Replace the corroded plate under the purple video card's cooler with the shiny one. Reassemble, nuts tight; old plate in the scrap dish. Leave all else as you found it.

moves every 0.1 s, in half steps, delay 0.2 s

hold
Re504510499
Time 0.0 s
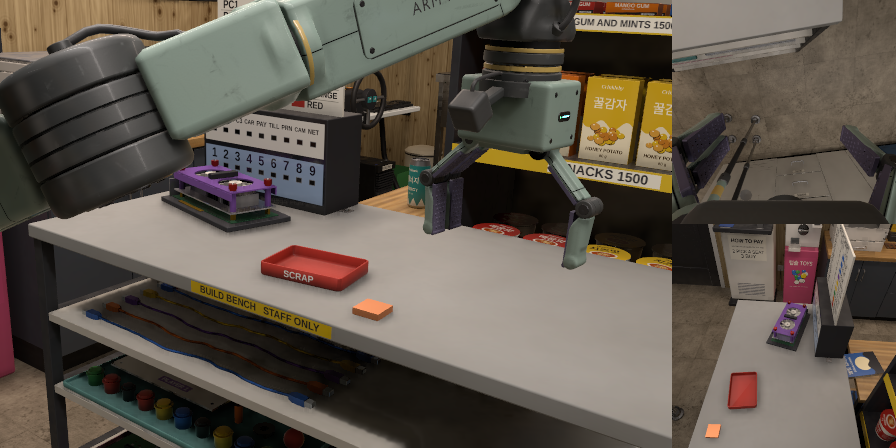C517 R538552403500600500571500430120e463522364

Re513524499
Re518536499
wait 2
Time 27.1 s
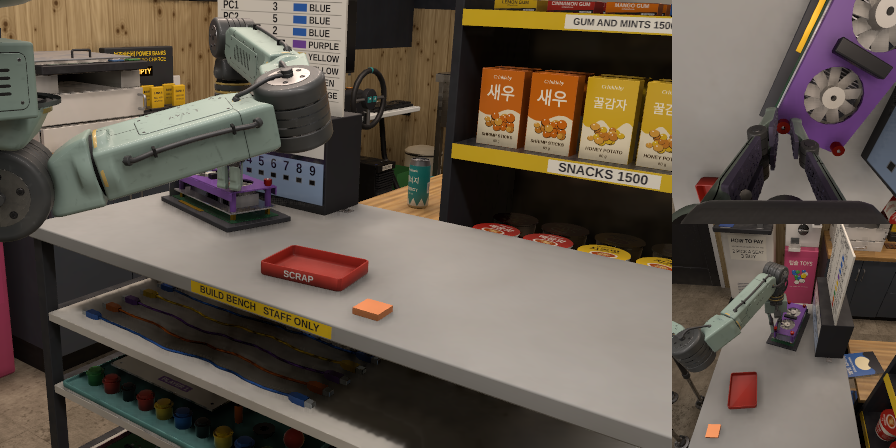C517 R457579574500600500511500599014e488537491

R499500499501378499500e501504499
R499500499500378500500e500496497
R500500500500378500500e501504499
R500500500500376500500e503518506
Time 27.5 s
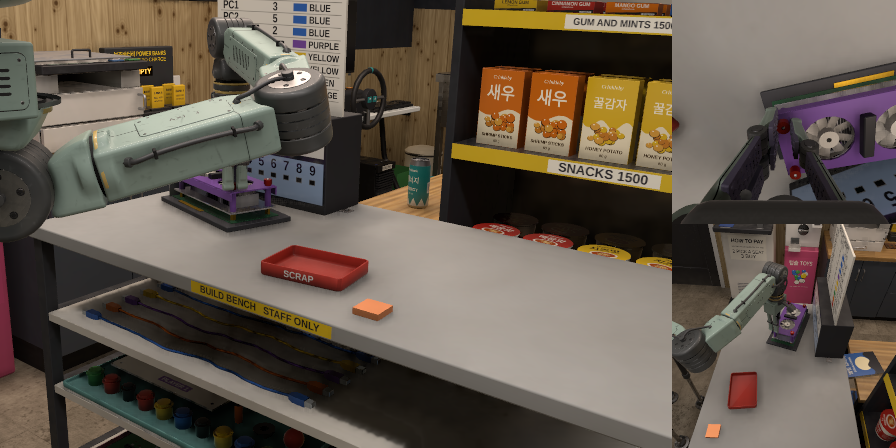C517 R457579574500600500430500571014e488536491

R500500500500380500500
R500500500500386500510e503524509
R500500500500428500508
hold
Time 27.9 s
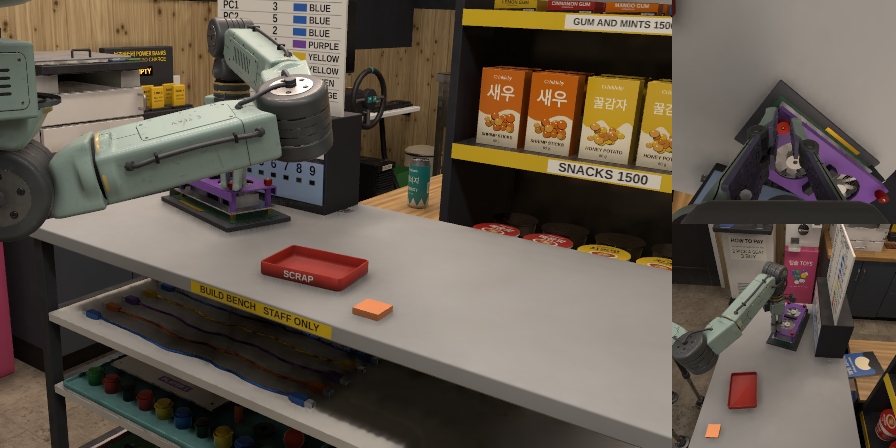C517 R456579574500600500400500501014e488541492

hold
R500500500500508500500
R500500500500550500500e499488496
R500500500500596500500
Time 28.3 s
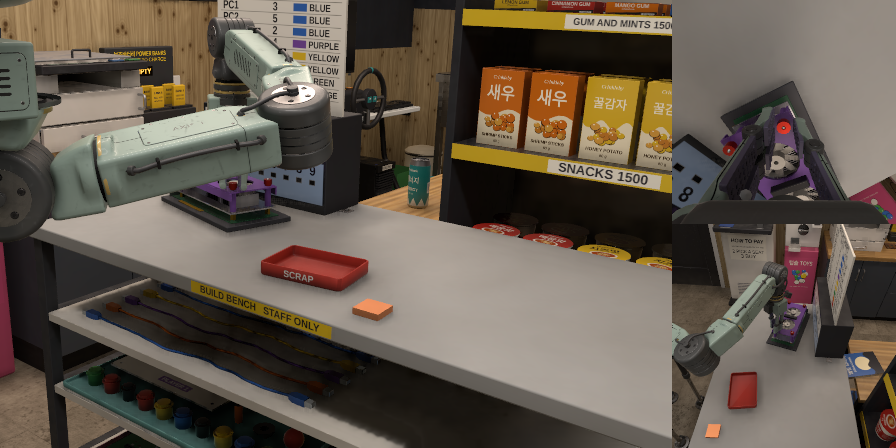C517 R457579574500600500402500479022e488541493

R500500500500618500500e496474493
R500500500500620500500e496470490
R500500500500622500500e495468491
R501500501501620501500
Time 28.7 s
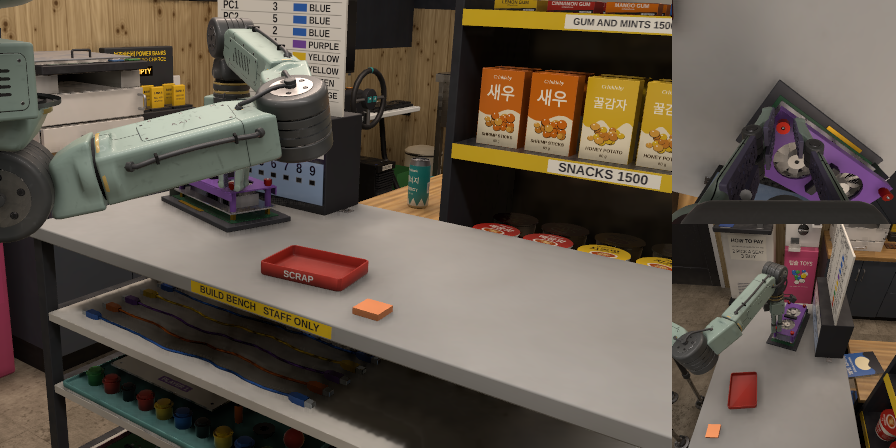C517 R457579574501600500411500546022e487536491

R501500501501622501500e493470490
R500500500499620501500
R500498500500624500500e489462494
R500498500500620500500
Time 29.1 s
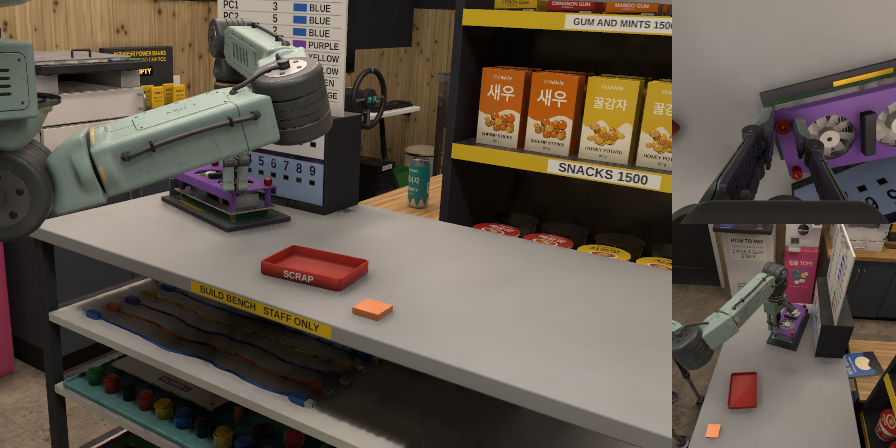C517 R457579574500600500481500598022e486530490

R501500499500622500500e499492496
R501500499500620500500
R500500500500620500500e503508500
R500500500500622500500
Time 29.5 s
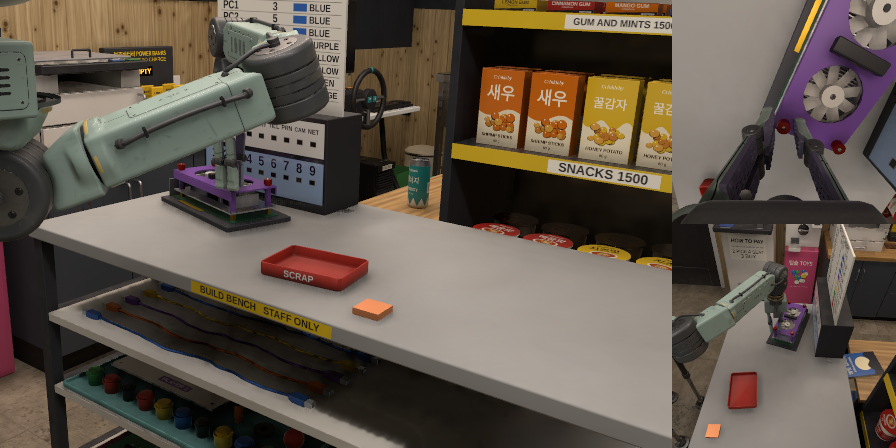C517 R457579574500600500573500569022e485526489

R500500500501620501500e501502499
R501500499500620500500
R499500499500622500500e500500500
R500500500500624500500e501504501
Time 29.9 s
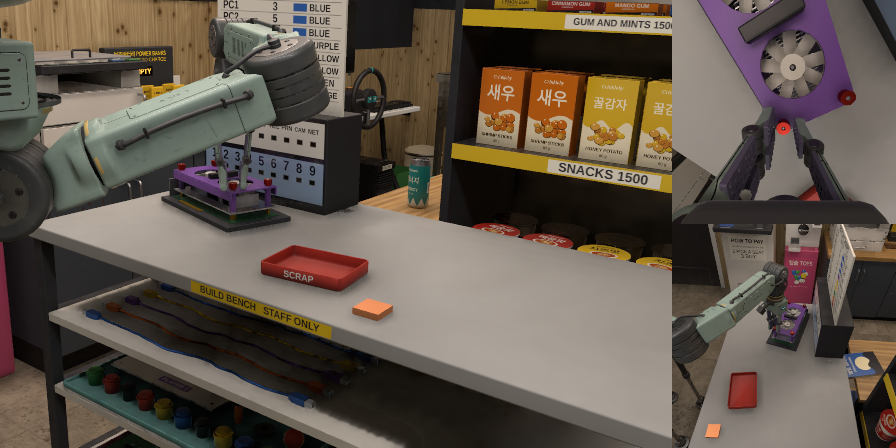C517 R457579574500600500600500498022e485526488

R500500500500624500500
R500500500500622500500e500502500
R499500499501620501500
R500500500501622501500e503506500
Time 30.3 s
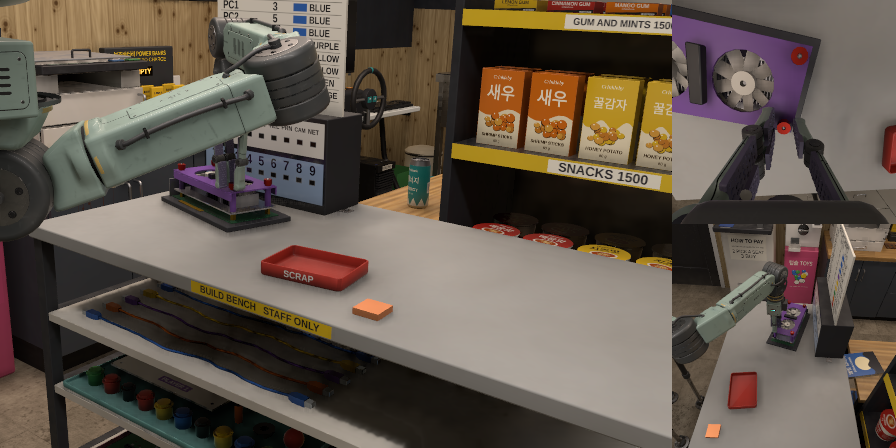C517 R457579574501600500560500420022e485526489

R500500500499622501500
R499500501499622501500e497492500
R500500500500622500500e499498499
R499500499500614500486
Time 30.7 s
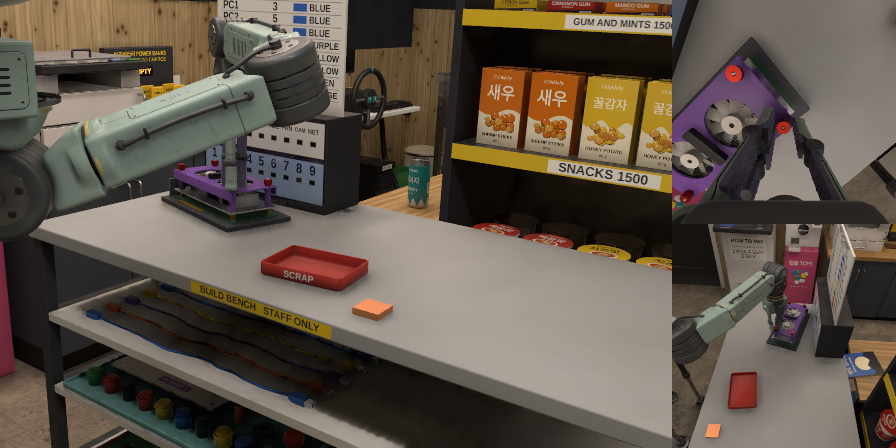C517 R457579574500600500475500403022e485525489

R500500500500572500500
R500500500500530500500
R500500500
hold
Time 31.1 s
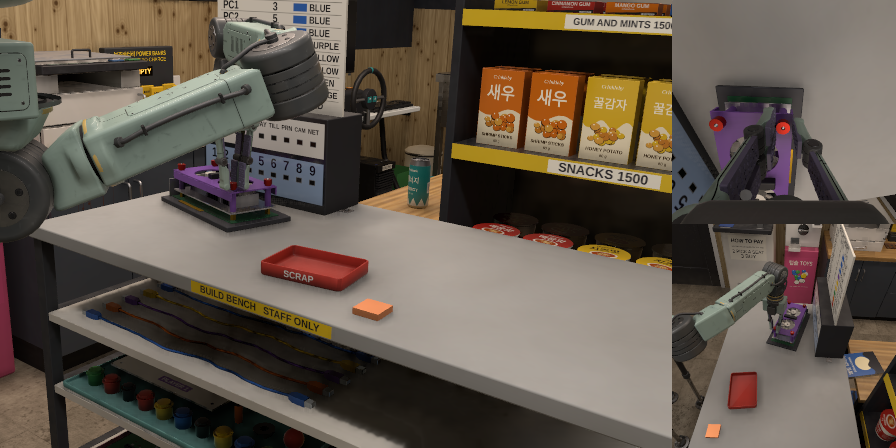C517 R457579574500600500421500439014e484524488

hold
hold
hold
R500500500500450500500
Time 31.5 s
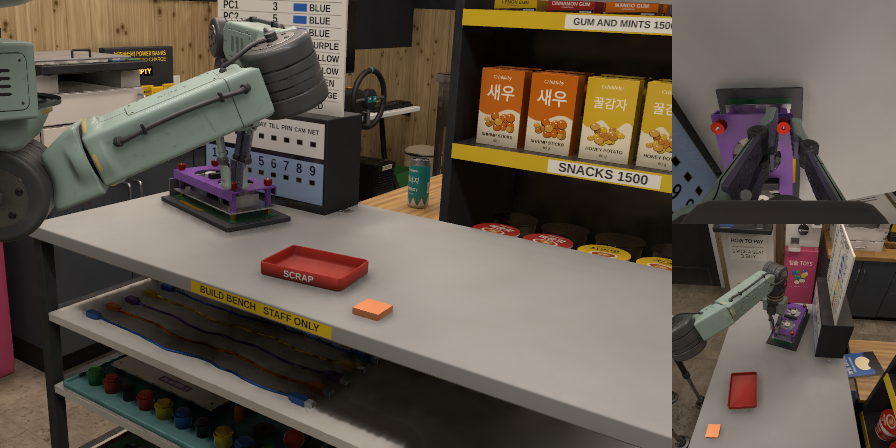C517 R457579574500600500420500439013e484524488

R500500500500400500500e511532506
R500500500500378500500
R500500500500380500500e510534507
R500500500500376500500
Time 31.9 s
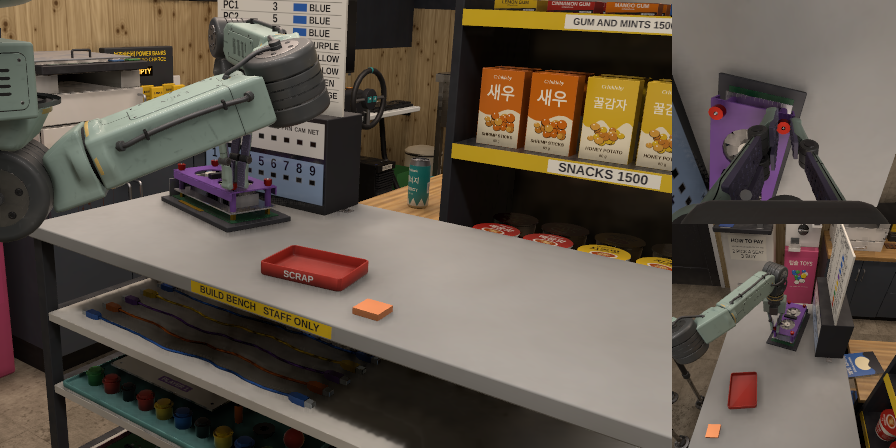C517 R457579574500600500466500406013e486530489

R500500500500376500500e507528504
R500500500500376500500
R500500500500378500500e501508501
R500500500500376500500e499496501
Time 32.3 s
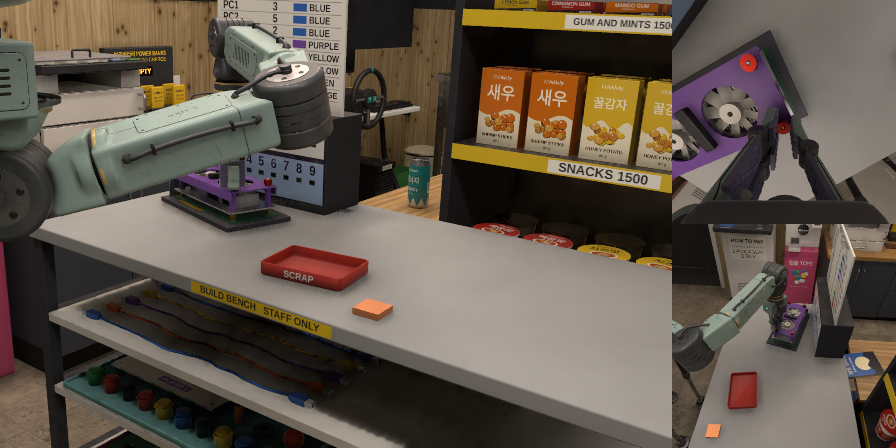C517 R457579574500600500552500415013e488536491

R500500500500376500500e501506501
R500500500500376500500e500498500
R500500500500376500500e499494499
R500500500500378500500e501506501
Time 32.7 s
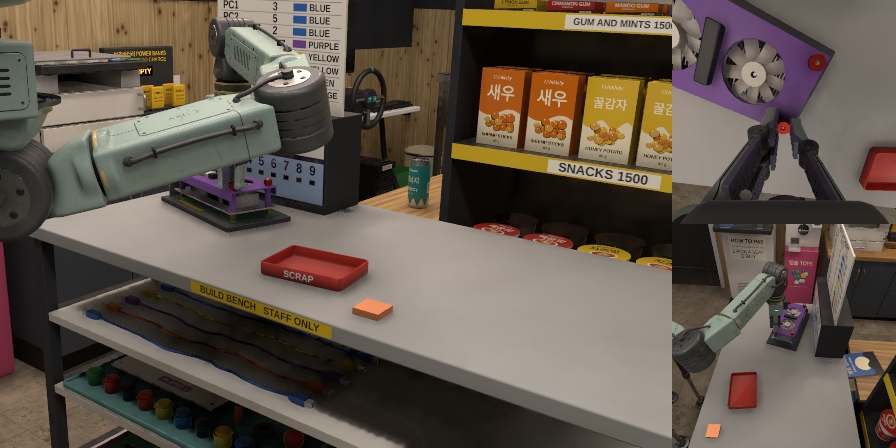C517 R457579574500600500599500489013e488536491

R500500500500378500500e499494499
R500500500500380500500e499494499
R500500500501378499500e501510504
R500500500500378500500e500498500
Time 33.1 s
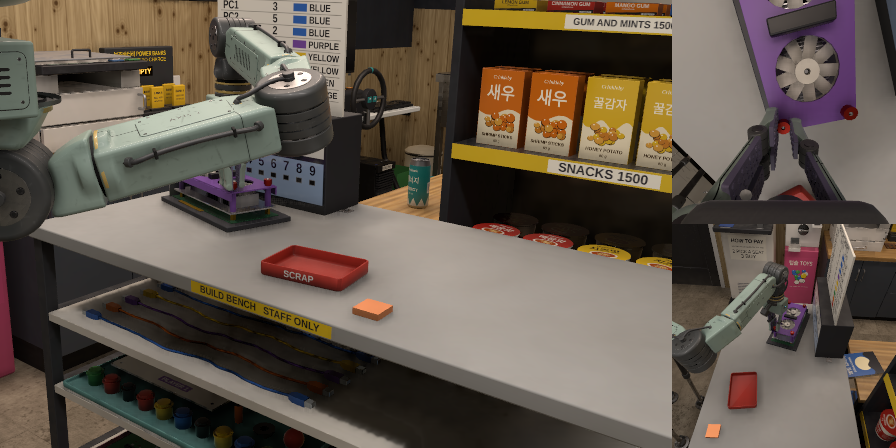C517 R457579574500600500571500570013e487535491

R500500500500380500500e499494499
R500500500501376499500e501508501
R500498500500378500500e499496499
R500498500500376500500e499496501
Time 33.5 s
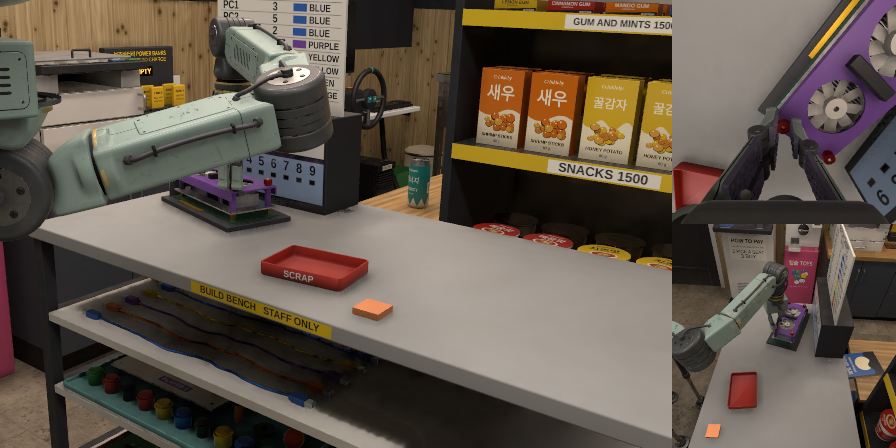C517 R457579574500600500501500600013e488537491

R500498500501376499500e500500500
R499498499501378499500e500494497
R499498499500378500500e500500500
R500498500500376500500e503518506
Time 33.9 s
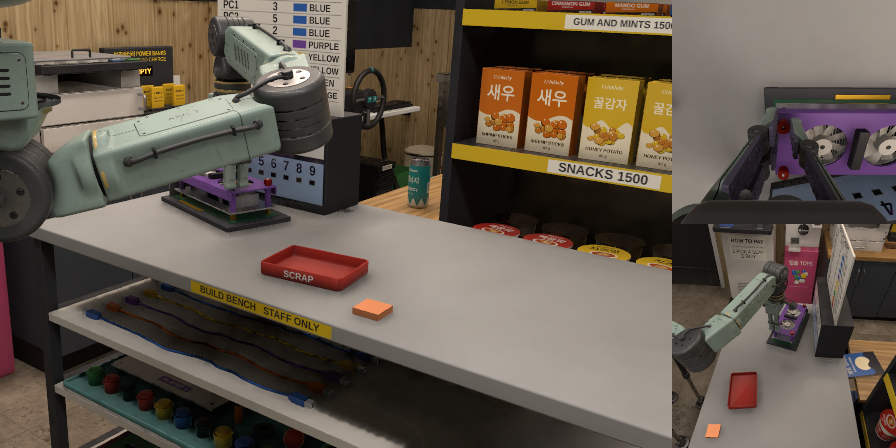C517 R457579574500600500422500563013e487535491

R500498500500386500500
R500500500500426500500e501514507
hold
R500500500500496500500
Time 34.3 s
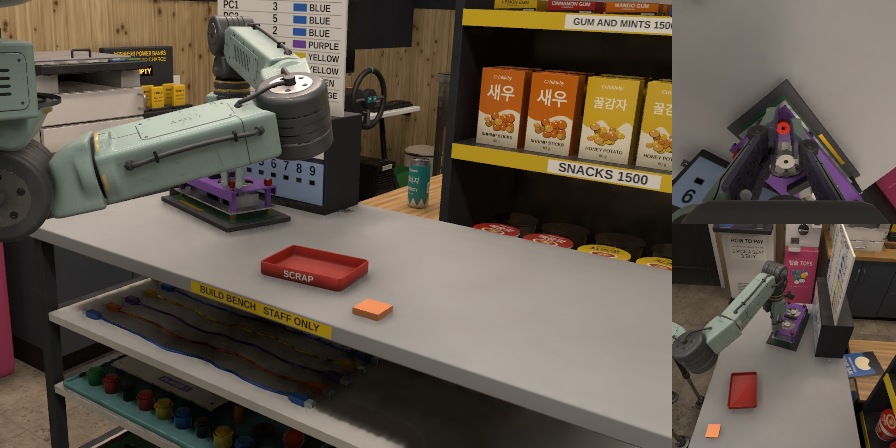C517 R457578574500600500402500481013e488539492

hold
hold
R500486500
R500474500500508500500
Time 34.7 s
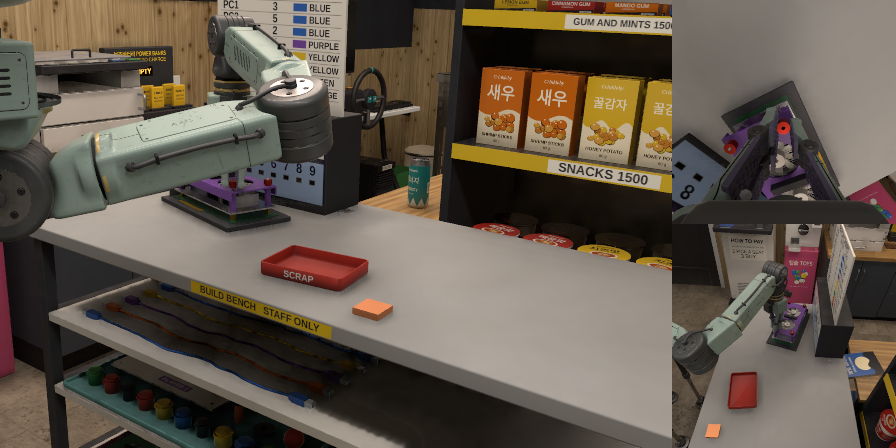C517 R457578574500600500402500479013e488539492

R500470500500546500500e493472498
R492474500500588500500e490462498
R449484504500604500500e484460512
R402494507500602500500e475456529
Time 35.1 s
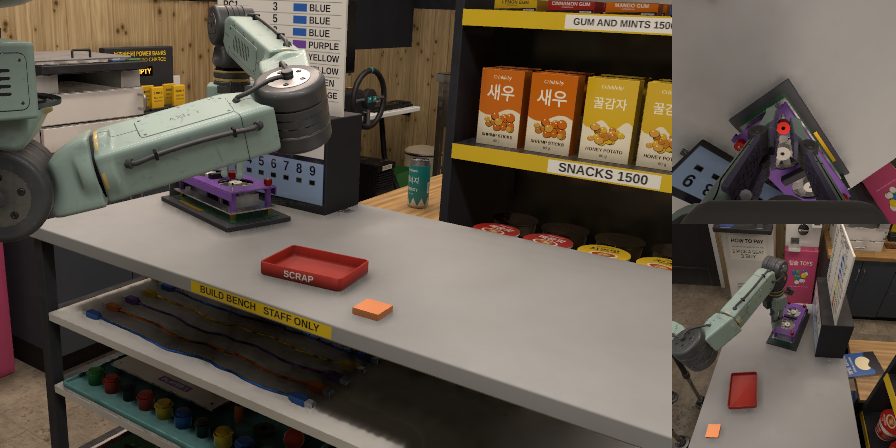C517 R456573574500600500401500512013e487534492

R378500507500600500500e466452540
R375498507499602501500e460450543
R380500506500602503500e455448545
R380508506501604501500
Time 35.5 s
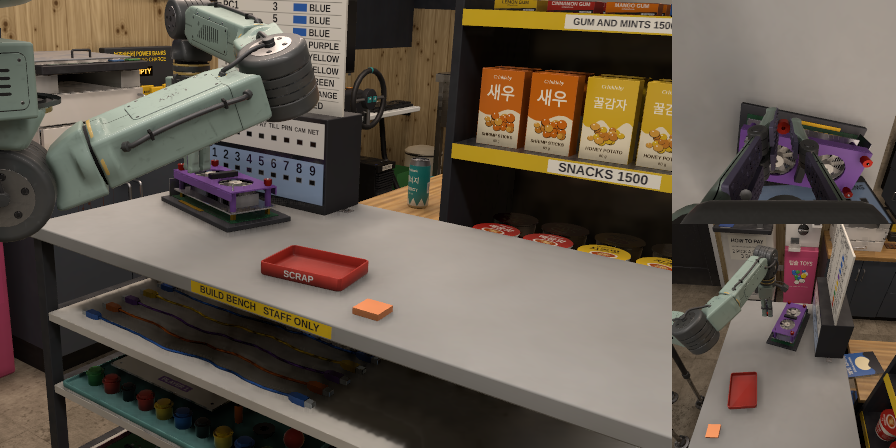C517 R430572576501600500443501582013e480524500

R402534504501606501500e474506551
R431562505500608503500e493546551
R465592503500606503500e509570538
R487606501500598500500
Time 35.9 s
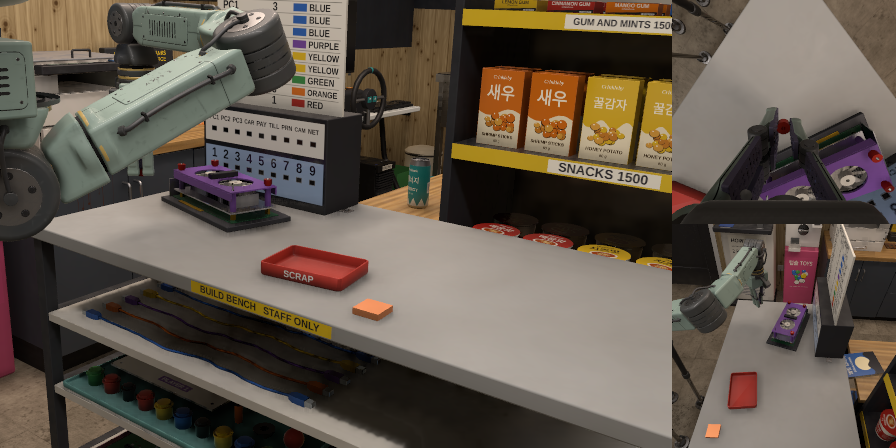C517 R412581577500600500517500599013e473523510

R497582500501564501500
R500546500
R500520500
R501510499500502500515
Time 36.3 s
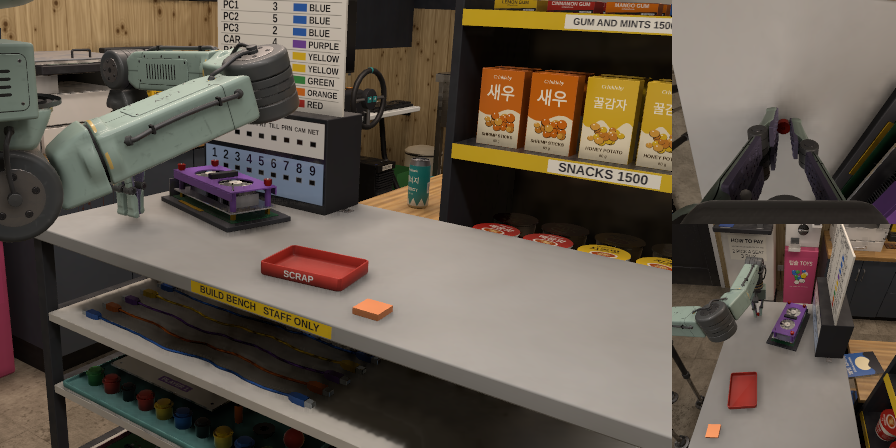C517 R411596577500600500552500585013e475531513

hold
R501502501
hold
R500500500
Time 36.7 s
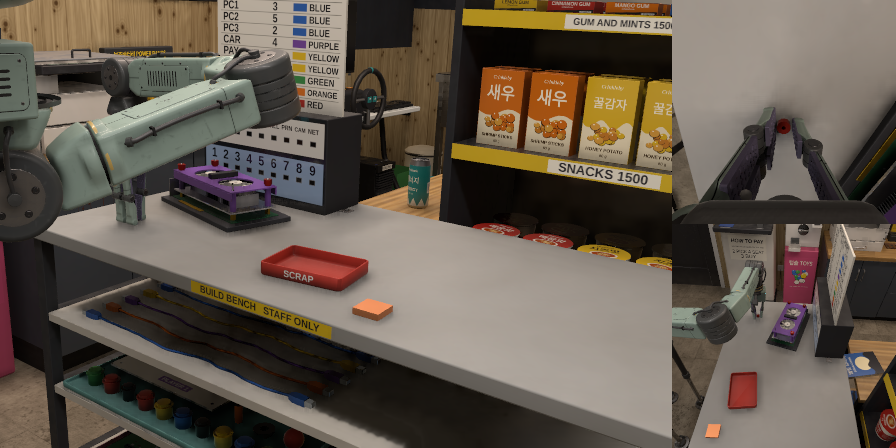C517 R411597577500600500553500585028e475532513

hold
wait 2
R500446500500532500503
R500394500500564500500e490464493
R500370500500578500500e487462495
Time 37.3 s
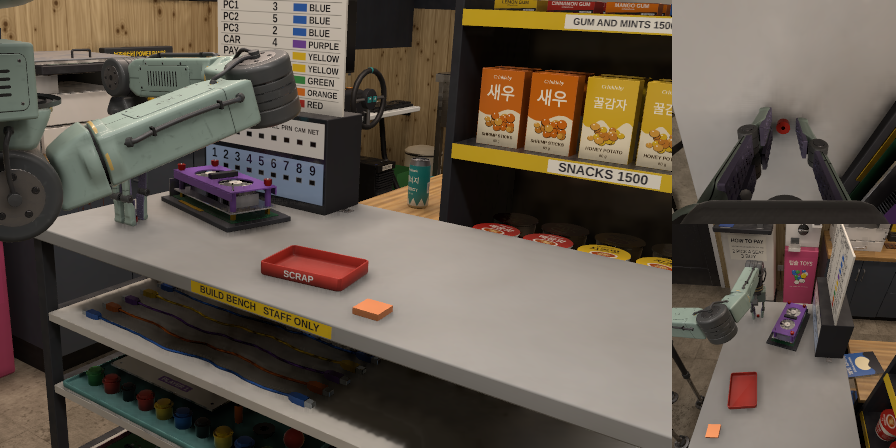C517 R411596577500600500555500583028e475530513

R503374506500582500500e483464499
R517390527497590500500
R536406554497598500500e471470519
R552446580500592500500e472490532
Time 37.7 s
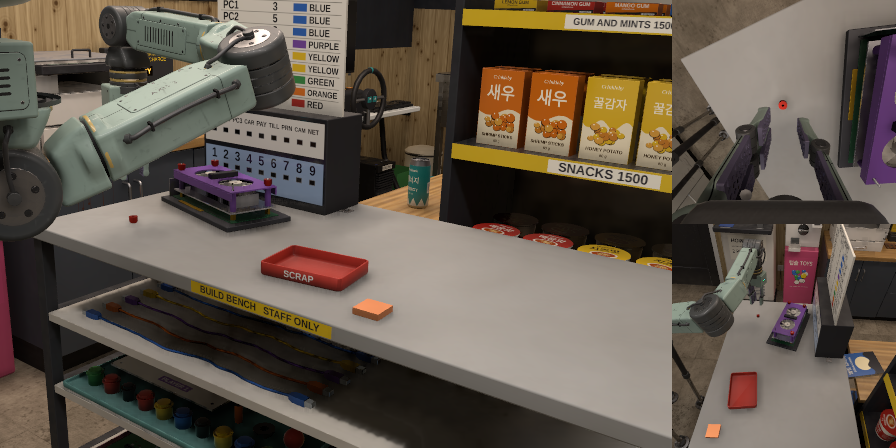C517 R411570578500600501592500539031e471521512

R565482598500586500500e469498537
R571498609500582500500e460498545
R573500610501580499500e453502552
R571502609501580499500e444508560
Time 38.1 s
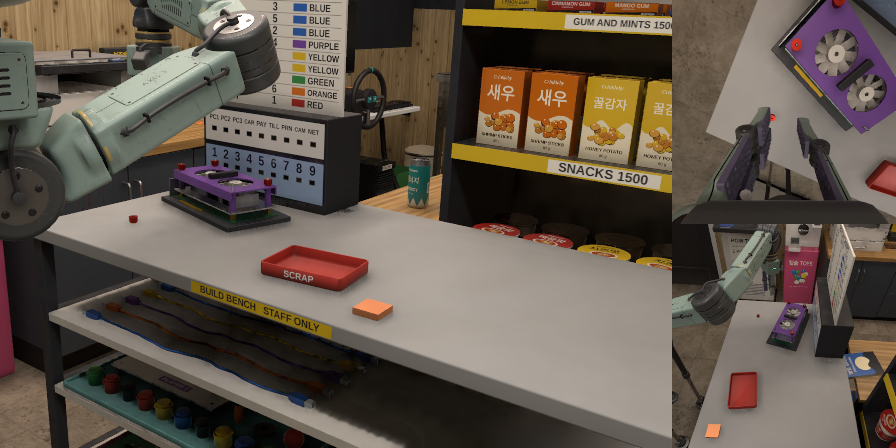C517 R423560595499600499597501474031e464520520

R567502601501576499500e436512563
R544502565503548497500
R516502523
R504500504503504497500
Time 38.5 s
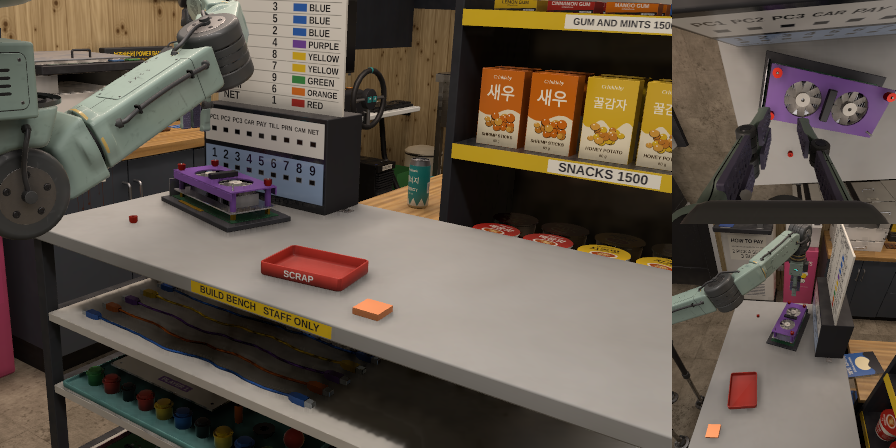C517 R437560617499600499569500428031e453522532

hold
hold
hold
hold
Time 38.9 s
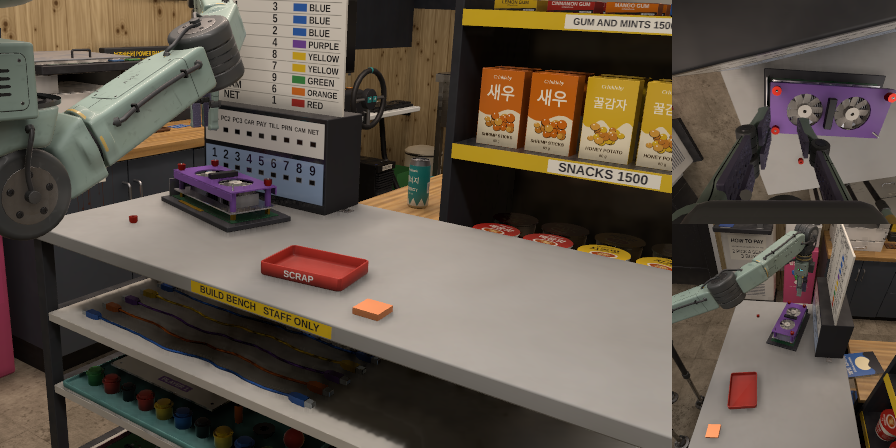C517 R438560618500600500567500425031e453522532

R504526513500504500500
R509552524500510500500
R512564530500512500500
R512558527500512500500
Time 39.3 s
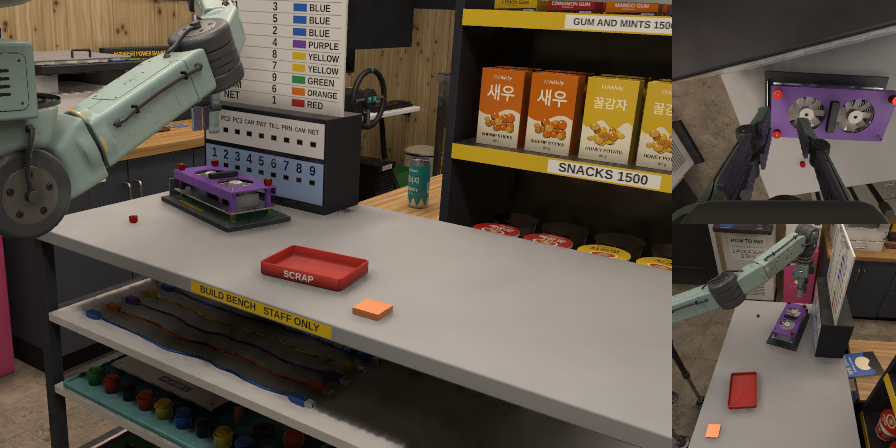C517 R439565620500600500564500423031e452525533

R507534516
hold
hold
hold
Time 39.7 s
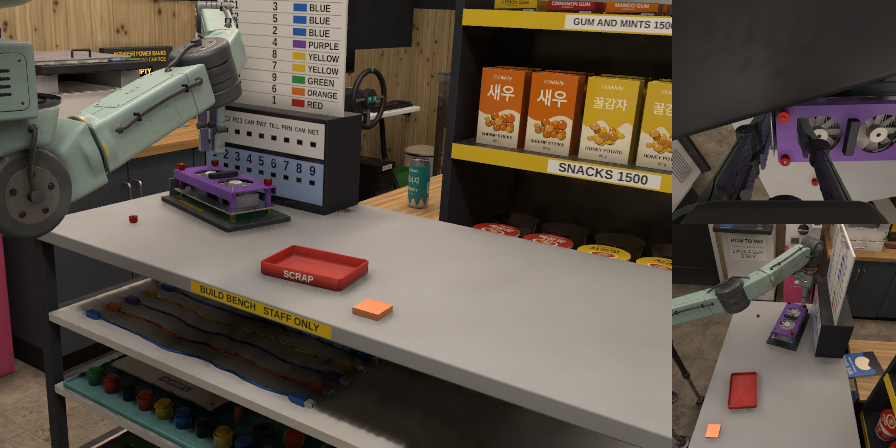C517 R441573624500600500560500420031e452530536

hold
R500514500503496497500e510494490
R500526500507494496500
R501528499507496496500
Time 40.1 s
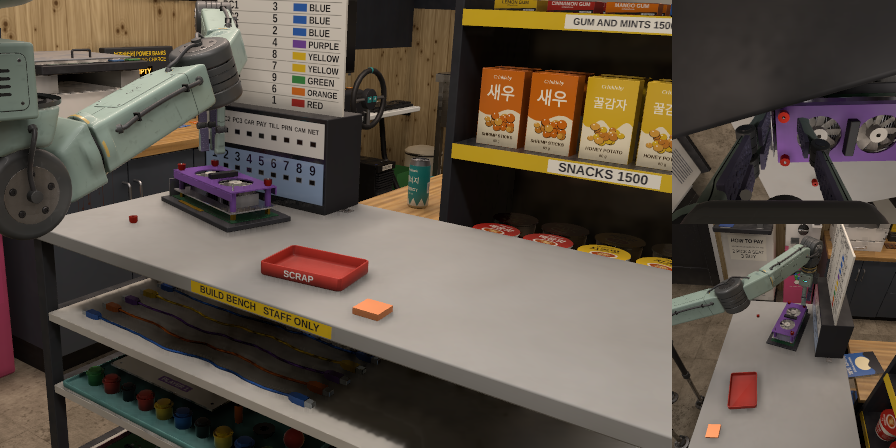C517 R441575624501600501562500421031e452529535

R500524500503498497477
R501516501
R499510501
R500504500
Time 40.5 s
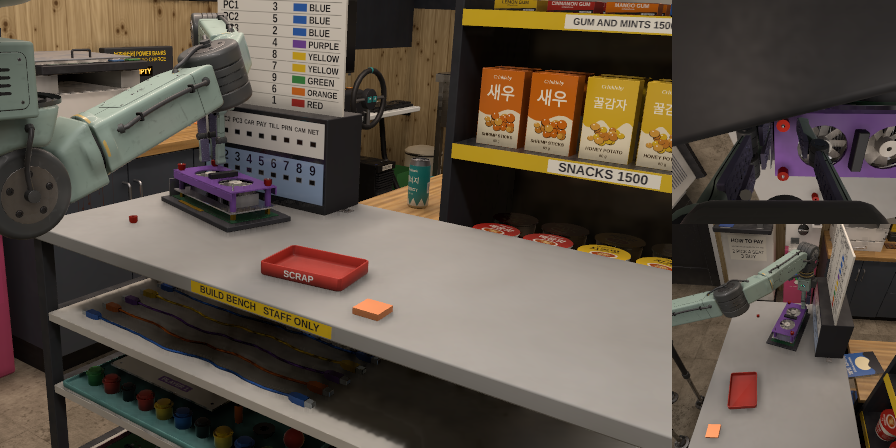C517 R441579624503600504563501422024e456530534

hold
hold
R500500500499450499500
R500500500497400497500e501506501
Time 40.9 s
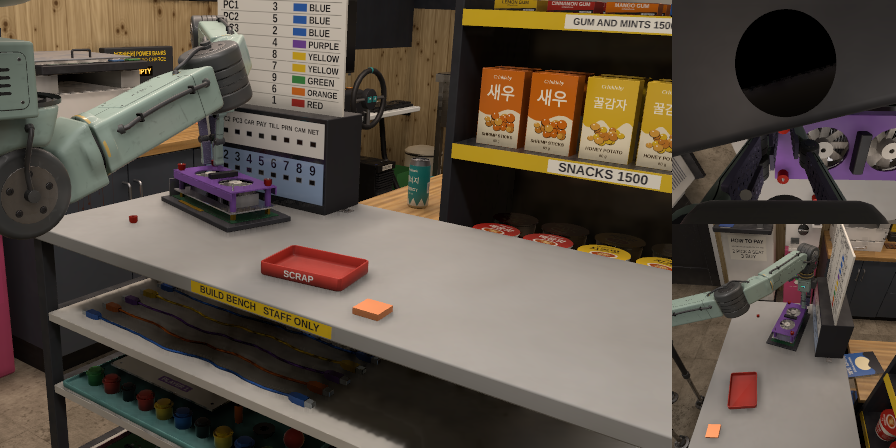C517 R441579624503600504563501422014e456531534

R499500501497378497500
R499500501496380496500
R499500501497378494500e498506504
R499500501497376494500
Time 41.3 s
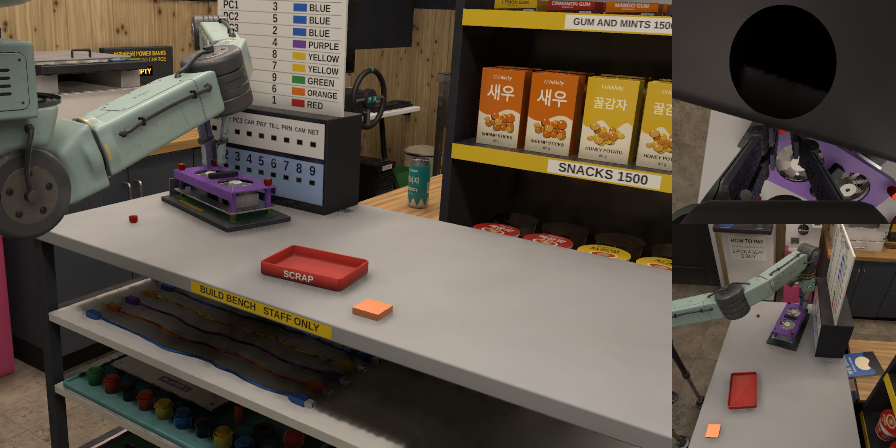C517 R441579624502600504599498490014e456533534

R499500501497376494500e499502501
R499500501497378494500
R499500501497376494500
R500500500497376494500e501506501
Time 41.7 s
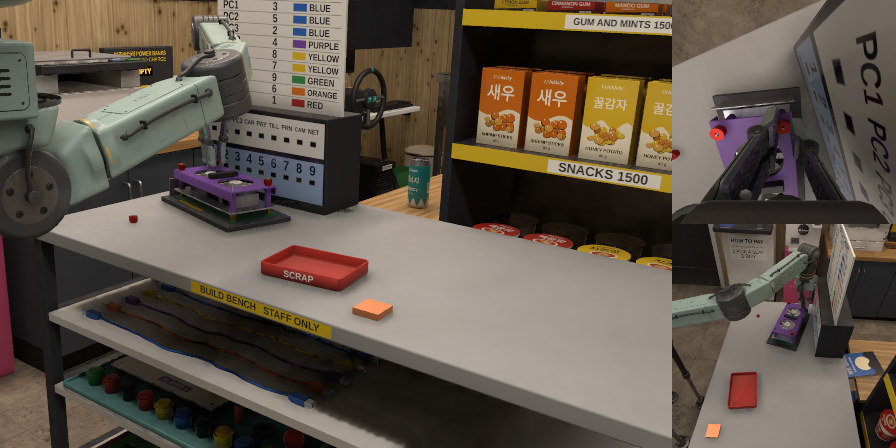C517 R441579624502600503561496579014e456534535

R500500500499378496500
R500500500497378497500e500502503
R500500500496378496500
R500500500497378494500
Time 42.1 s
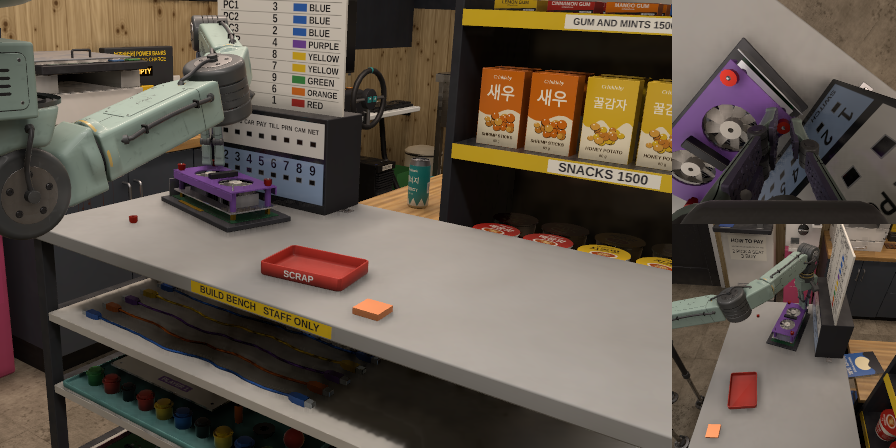C517 R441579624502600503475497597014e456536535

R500500500499378496500e503504500
R500500500499380496500
R500500500497380494500e500500500
R500500500497386494510
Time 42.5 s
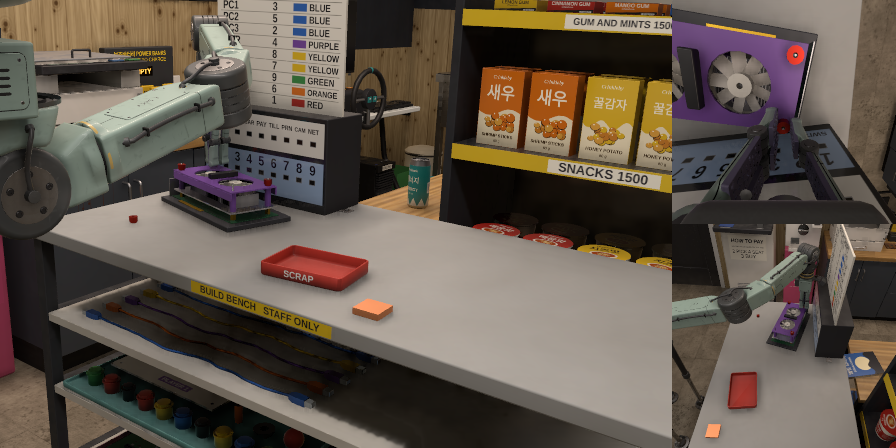C517 R441579624502600504409500541014e457537535

R500500500499428496509
hold
hold
R500500500499508501500
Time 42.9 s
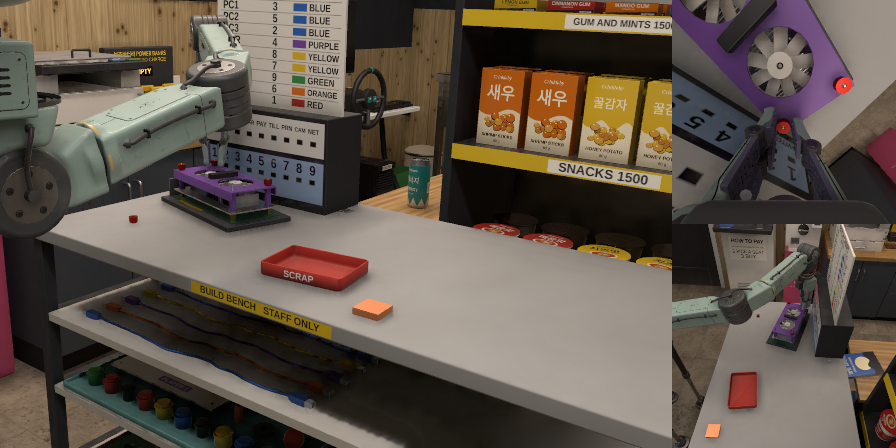C517 R441579624503600504400503499023e457537535

R500500500500550503500e497494500
R499500501503596503500
R500498500503618503500e499494499
R500500500504622504500
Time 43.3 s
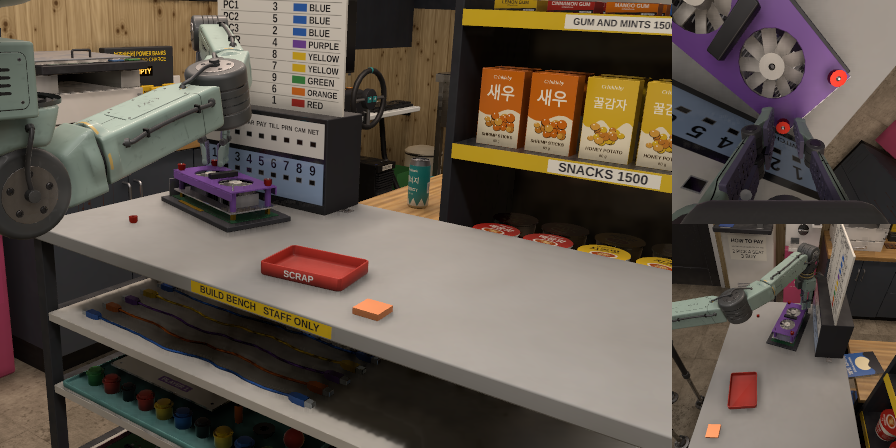C517 R441579624503600504410501544023e456537535

R501500501504622504500e500492497
R501500501503622506500
R500498500503620506500e497492500
R500502500501622504500
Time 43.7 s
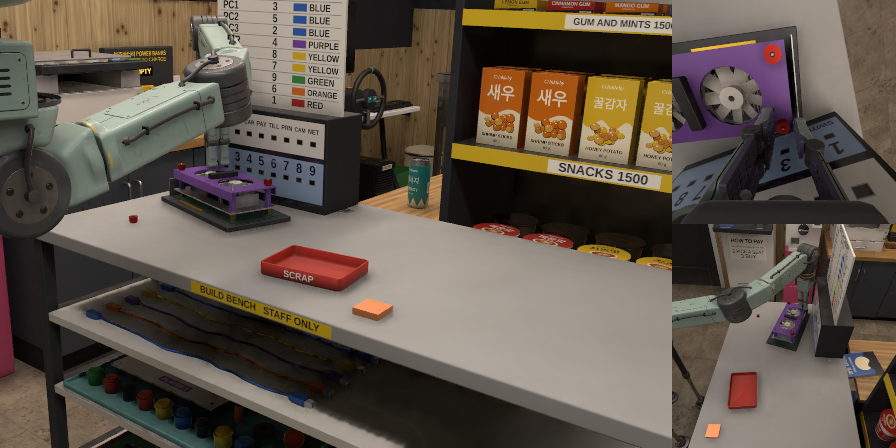C517 R441579624502600504479497598023e456536535

R501500499503620503500e499494501
R500500500504622504500
R501500499504624504500e502490496
R501500499503620506500
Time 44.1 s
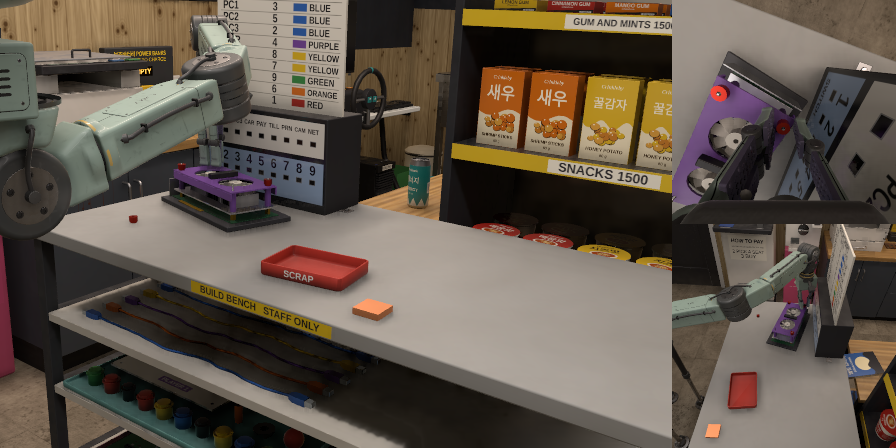C517 R441579624503600504554495584023e456535535

R500498500503620506500e499490499
R500500500503620506500
R500500500503622503500e497490497
R500502500501622504500
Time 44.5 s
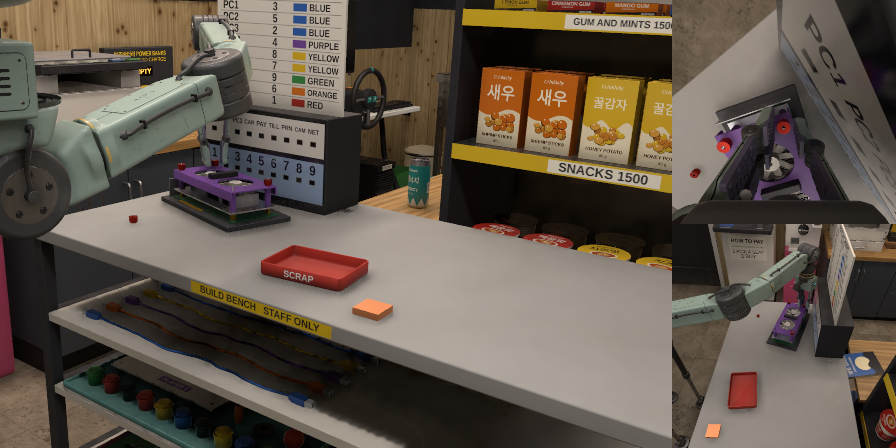C517 R441579624502600504600498500023e456533534

R499500499503622506500e499488496
R500500500504624504500
R501498499504622504500
R499500499503622506500e499492499
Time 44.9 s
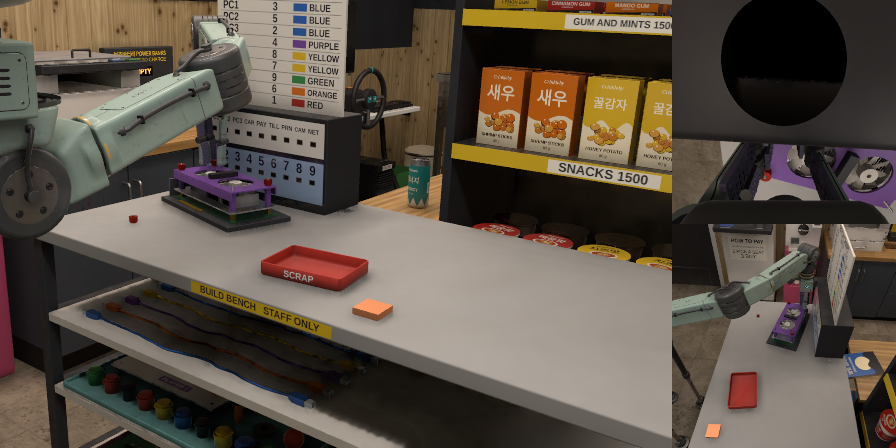C517 R441579624503600504563501422023e456531534

R499500499503624506500
R499500501501622504500e492486497
R499500501504622504500
R500500500504622504500
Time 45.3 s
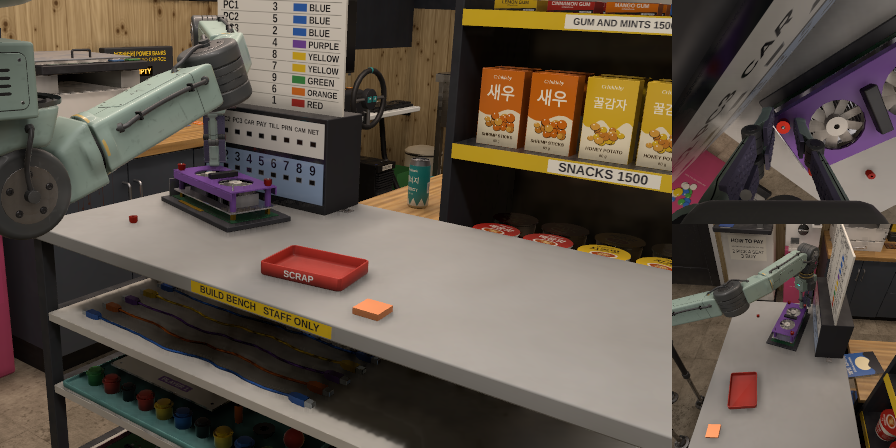C517 R441579624503600503488504401023e455529534

R501500499503622506500e496488498
R500500500501614504486
R499498501501570501500
R500500500501528501500
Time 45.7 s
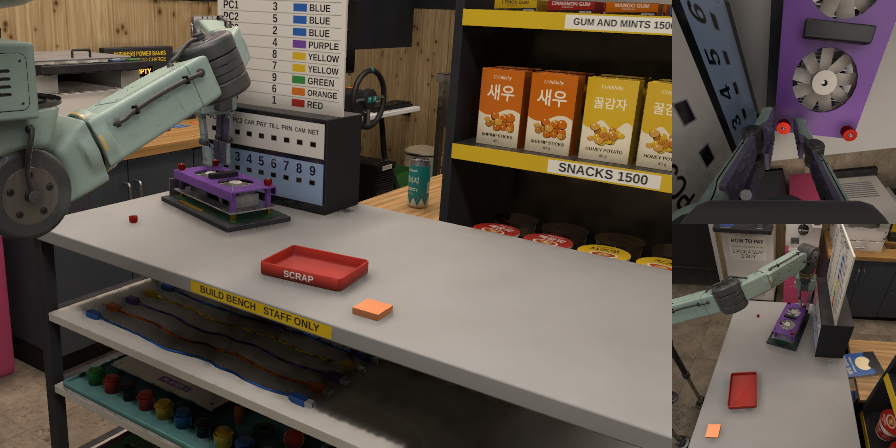C517 R441579624503600503416504446022e454527533

hold
R500500500
hold
hold
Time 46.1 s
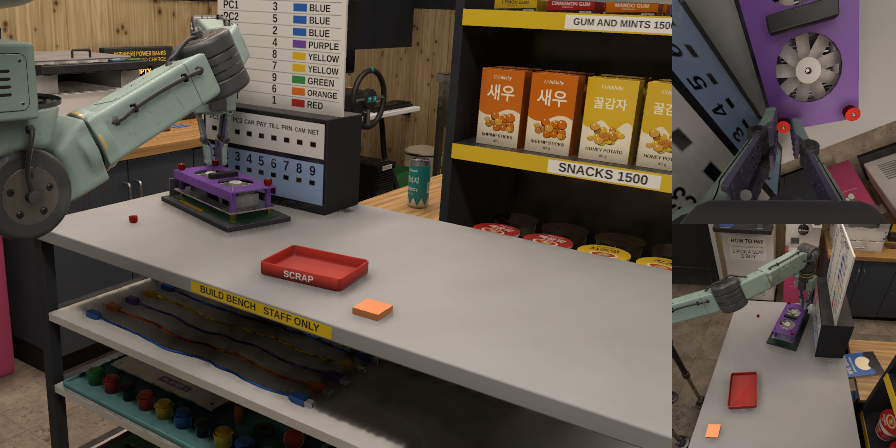C517 R441579624502600504410504457014e454527533

R500500500499450499500e501502501
R500500500499400496500
R501500499497380494500e504508502
R501500499497378494500
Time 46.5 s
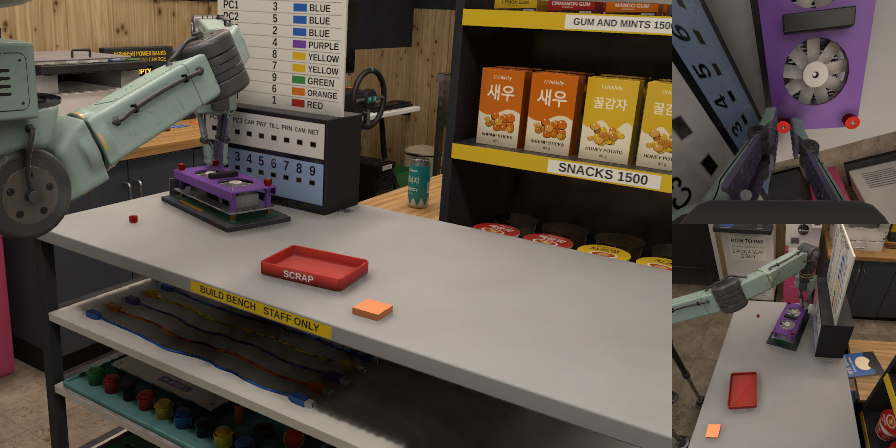C517 R441579624502600504439504421014e455527533

R500500500497378494500e503510503
R500500500497376494500
R501500501497380494500e501508501
R501500501497380497500
